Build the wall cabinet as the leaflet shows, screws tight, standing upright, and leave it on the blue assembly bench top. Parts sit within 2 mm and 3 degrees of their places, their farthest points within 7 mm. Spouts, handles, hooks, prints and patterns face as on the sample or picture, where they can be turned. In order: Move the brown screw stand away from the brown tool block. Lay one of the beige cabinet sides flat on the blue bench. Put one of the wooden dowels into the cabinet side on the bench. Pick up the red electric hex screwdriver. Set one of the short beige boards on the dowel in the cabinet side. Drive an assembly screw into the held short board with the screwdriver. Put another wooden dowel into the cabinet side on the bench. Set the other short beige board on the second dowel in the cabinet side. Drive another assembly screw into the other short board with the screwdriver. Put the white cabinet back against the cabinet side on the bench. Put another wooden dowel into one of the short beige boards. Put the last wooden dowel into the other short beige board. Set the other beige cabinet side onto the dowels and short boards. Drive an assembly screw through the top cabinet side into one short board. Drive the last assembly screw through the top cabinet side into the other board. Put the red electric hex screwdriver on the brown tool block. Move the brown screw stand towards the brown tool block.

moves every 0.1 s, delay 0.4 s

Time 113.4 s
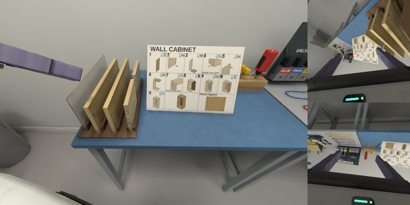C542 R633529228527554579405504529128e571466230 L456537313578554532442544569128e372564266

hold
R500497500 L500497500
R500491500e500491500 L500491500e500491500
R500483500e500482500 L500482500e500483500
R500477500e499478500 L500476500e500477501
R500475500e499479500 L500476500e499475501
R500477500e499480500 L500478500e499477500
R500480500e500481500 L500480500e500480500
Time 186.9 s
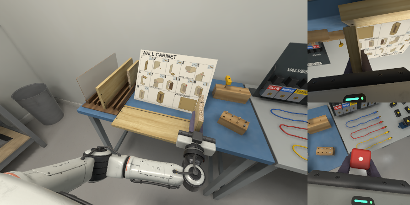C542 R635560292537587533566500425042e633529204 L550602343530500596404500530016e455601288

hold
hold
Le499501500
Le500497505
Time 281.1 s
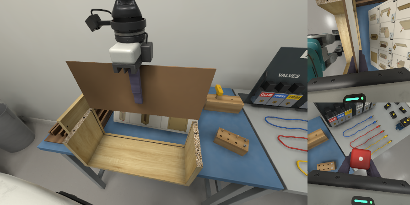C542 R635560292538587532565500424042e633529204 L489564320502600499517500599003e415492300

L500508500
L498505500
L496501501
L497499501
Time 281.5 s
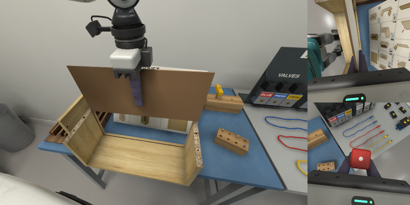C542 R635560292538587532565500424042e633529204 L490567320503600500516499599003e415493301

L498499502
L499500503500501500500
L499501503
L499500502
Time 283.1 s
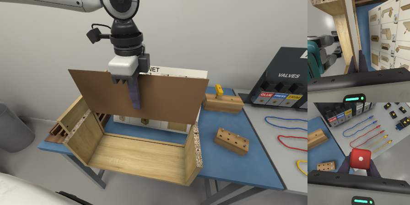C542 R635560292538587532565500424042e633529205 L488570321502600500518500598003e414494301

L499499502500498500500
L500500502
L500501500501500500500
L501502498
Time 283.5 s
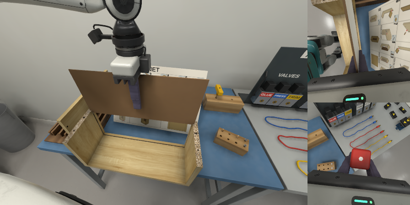C542 R635560292538587532565500424042e633529204 L488571321501600500517500599003e415494302

L502502497500501501500
L501502498
hold
hold
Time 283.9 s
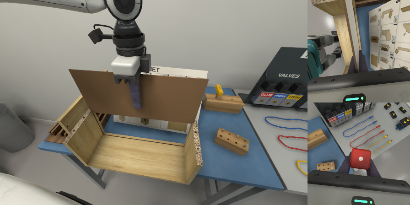C542 R635560292538587532565500424042e633529204 L488571321501600500516500599003e415494302

hold
L500507498
L500516499e502502502
L500524499
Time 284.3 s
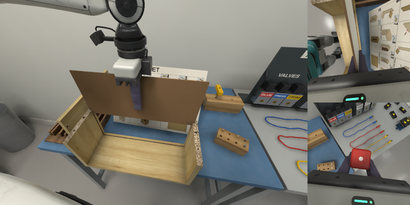C542 R635560292538587532565500424042e633529204 L488572321500600501516499599003e416494302

L500528499
L500530498
L500531498
L500531499
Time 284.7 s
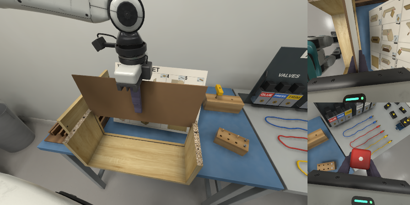C542 R635560292538587532565500424042e633529204 L488576321500600501516499599003e416494302

L500531499
L500530500e508509508
L500529499e509508508
L500527499e508508507
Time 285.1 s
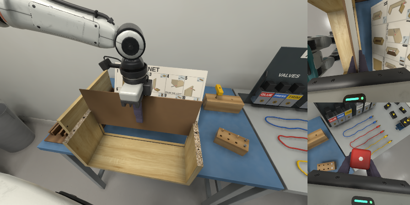C542 R635560292538587532565500424042e633529204 L488590321500600500517500599003e418498306

L500524500
L500518500
L500510500
L500507500
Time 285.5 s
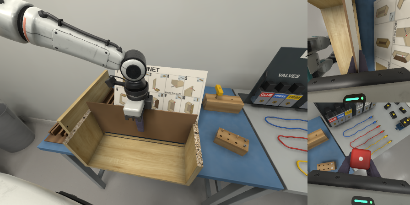C542 R635560292538587532565500424042e633529204 L488604321500600500517500599003e421503310

L500506500
L500503500
hold
hold
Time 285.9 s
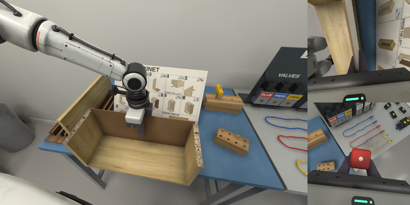C542 R635560292538587532565500424042e633529204 L488611321500600500517500599003e423506312

L500501500500500500517
hold
hold
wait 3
L500495500
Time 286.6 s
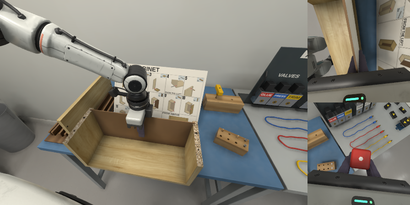C542 R635560292538587532565500424042e633529205 L488612321500600500517500599003e424507313

L500487500
L500472500
L499456500
L499445500e488479484
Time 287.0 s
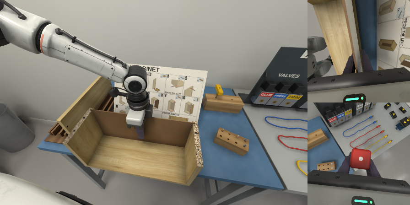C542 R635560292538587532565500424042e633529205 L488612321500600500517500599020e424507313

L500441500e490478483
L507445500500504500496e498481487
L519455501502513499500e510485494
L531467503504521499500e521489500
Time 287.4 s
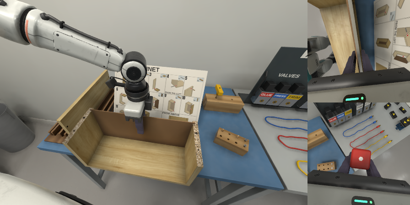C542 R635560292538587532565500424042e633529204 L488600321500600500517500599020e420503309

L540478504505526498500e529494504
L545489505506529498500e533498507
L546497505507530498500e534501508
L546502505507530498500e534504507
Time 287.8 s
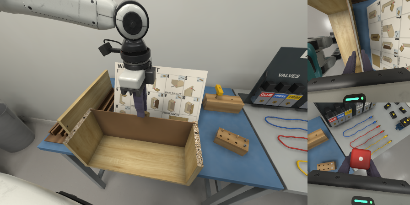C542 R635560292538587532565500424042e633529205 L492576321501600502526498597020e419495304

L546505505507530499500
L547507504508530499500
L546510504509529500500
L546514504509529501500
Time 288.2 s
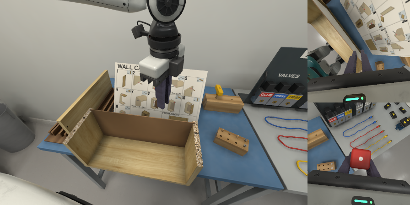C542 R635560292538587532565500424042e633529205 L511570323506599509563490577016e434493306

L546517504509530501500e537512501
L546520505510530501500
L546522505511529502500
L546525504511528503500
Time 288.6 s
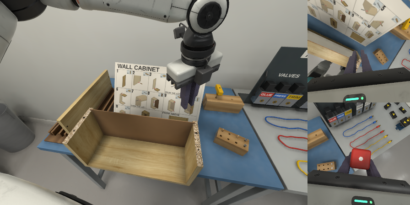C542 R635560292538587532565500424042e633529205 L532573325511598517591483539016e450497309

L546527505511528503500
L545528505512529503500e536523491
L545528505512528504500e536524487
L537531504510523503500e530526490
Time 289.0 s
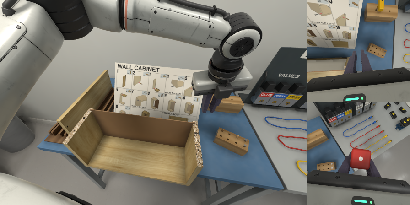C542 R635560292538587532565500424042e633529205 L553582327517596524598484492016e467504309

L522535502506514501500e518524495
L508528502503506500500
L501513502
hold
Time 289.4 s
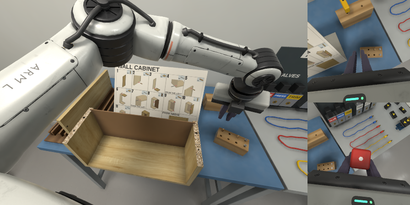C542 R635560292538587532565500424042e633529205 L573594329523592531586495449016e484515305

hold
hold
L500506501
L500512501501499500500
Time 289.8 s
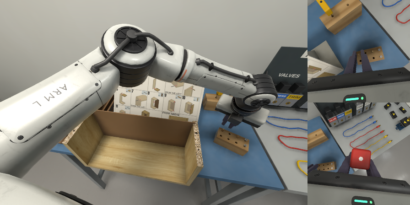C542 R635560292538587532565500424042e633529204 L579605329526591532579500438016e489523303

L500515501
L500515501
L500513501e500514503
L500511500500500500484e499513503
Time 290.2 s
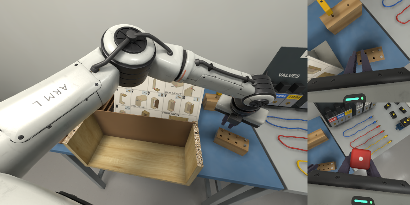C542 R635560292538587532565500424042e633529205 L579606330526591533579500438016e489523304

L499506500e499507502
Le500500500
L500500499
L500498499
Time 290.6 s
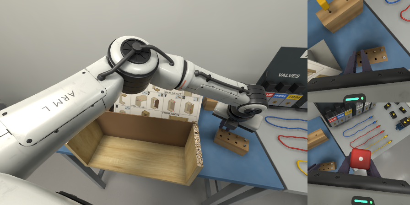C542 R635560292538587532565500424042e633529205 L579613330526591534579500439016e490528304

L500491500
L499482500
L492472495
L483464490
